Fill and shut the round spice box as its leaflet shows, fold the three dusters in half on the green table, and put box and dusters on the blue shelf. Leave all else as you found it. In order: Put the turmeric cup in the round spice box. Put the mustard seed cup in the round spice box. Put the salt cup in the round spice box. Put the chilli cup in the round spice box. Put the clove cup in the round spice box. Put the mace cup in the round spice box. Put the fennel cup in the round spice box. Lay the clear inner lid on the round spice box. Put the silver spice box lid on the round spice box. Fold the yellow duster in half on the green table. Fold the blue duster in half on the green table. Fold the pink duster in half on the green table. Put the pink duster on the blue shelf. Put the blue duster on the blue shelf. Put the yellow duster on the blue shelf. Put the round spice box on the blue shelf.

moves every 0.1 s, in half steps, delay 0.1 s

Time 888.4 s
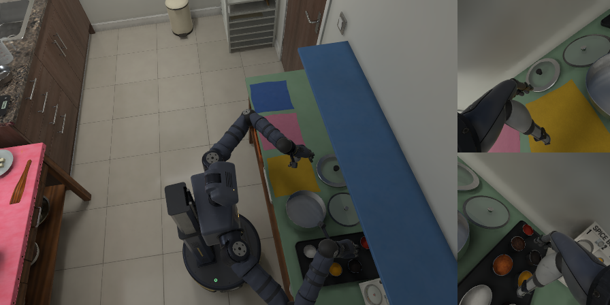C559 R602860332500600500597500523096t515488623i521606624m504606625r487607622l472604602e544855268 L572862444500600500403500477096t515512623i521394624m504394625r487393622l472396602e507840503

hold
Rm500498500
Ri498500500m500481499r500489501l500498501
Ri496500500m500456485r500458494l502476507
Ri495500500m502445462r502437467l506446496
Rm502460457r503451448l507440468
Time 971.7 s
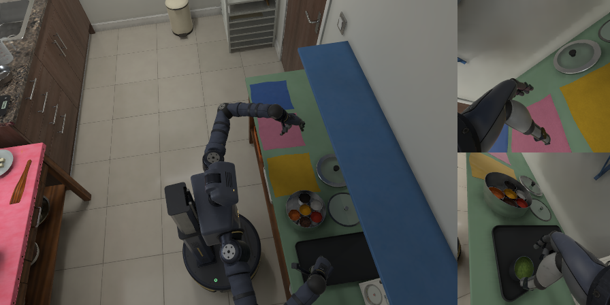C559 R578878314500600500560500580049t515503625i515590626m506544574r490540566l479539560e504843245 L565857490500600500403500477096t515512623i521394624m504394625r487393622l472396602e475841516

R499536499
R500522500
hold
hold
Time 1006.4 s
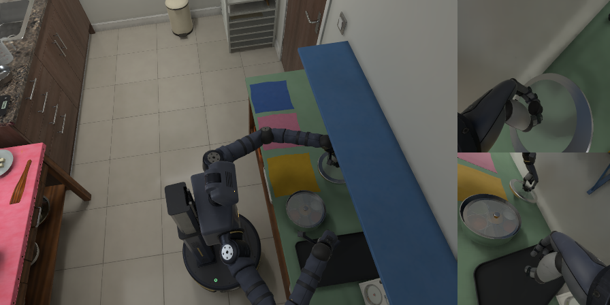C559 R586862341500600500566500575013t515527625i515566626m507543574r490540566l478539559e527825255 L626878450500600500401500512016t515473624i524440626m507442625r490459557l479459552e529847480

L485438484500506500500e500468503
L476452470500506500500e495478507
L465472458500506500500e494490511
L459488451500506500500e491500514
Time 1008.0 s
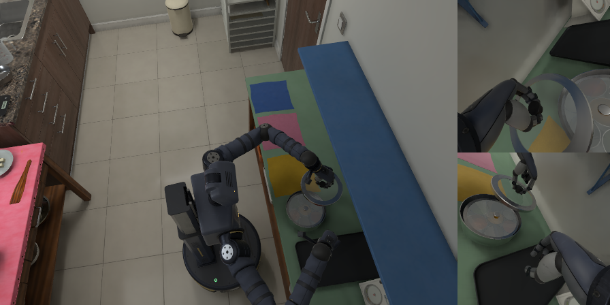C559 R585862341500600500566500575013t515527625i515566626m507543574r490540566l478539559e527825255 L594866410501600500405501530016t515473624i524440626m507442625r490458556l478458551e528845481

L458496447500506503500
L458498447500508500500
L456500448500508500500
L459500451
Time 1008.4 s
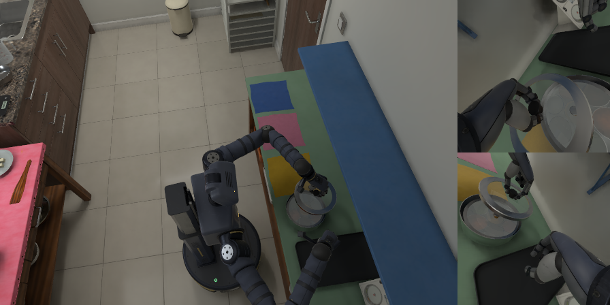C559 R586862341500600500566499575013t515527625i515566626m507543574r490540566l478539559e527825255 L586866400500600500406500535016t515473624i524440626m507442625r490458556l478458551e531845477

L463500455500502500500
L468502461500502500500
L476508470
L484514482
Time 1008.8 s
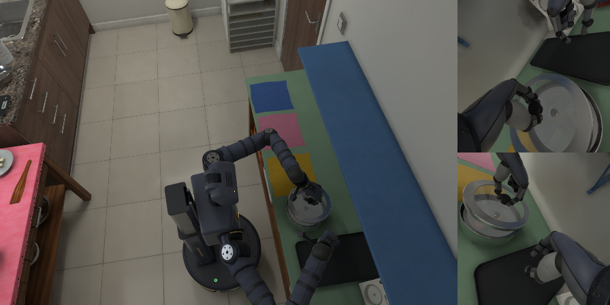C559 R586862341500600500566499575013t515527625i515566626m507543574r490540566l478539559e527825255 L578867391500600500407500537016t515473624i524440626m507442625r490458556l478458551e533845473

R500500500 L492518494
L499512499
L500504500
L500500500
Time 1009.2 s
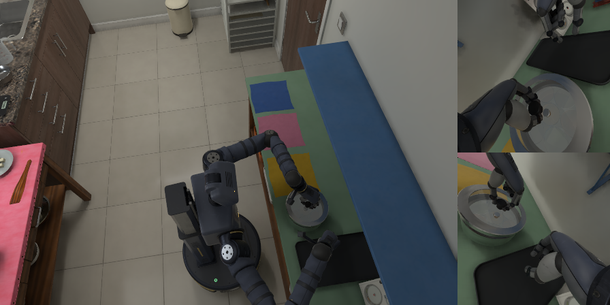C559 R586862341500600500566500575013t515527625i515566626m507543574r490540566l478539559e527825255 L577870389500600500407500537016t515473624i524440626m507442625r490458556l478458551e533847473

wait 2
L499500501
L496504501
L496508501
L499510501
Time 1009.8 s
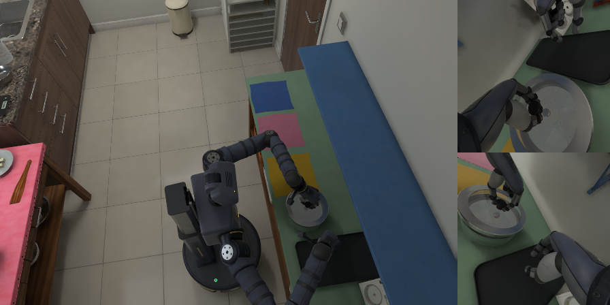C559 R586862341500600500566499575013t515527625i515566626m507543574r490540566l478539559e527825255 L576871389500600500407500537016t515473624i524440626m507442625r490458556l478458551e533847473

L499510501
L499510501
L499510499
L499508499e498500504
